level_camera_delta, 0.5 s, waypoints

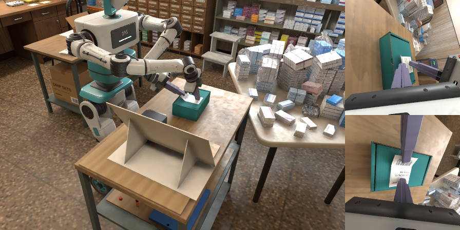R 157 722 1185, 27 89 37, 34 -45 83, 0. L 75 717 1211, 85 53 0, 52 -83 -23, 0. Base. Camera 811, 2 58 82, 100 -3 0

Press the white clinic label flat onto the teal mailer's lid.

R514504493499501499500 L499498499500500501512 B500500500
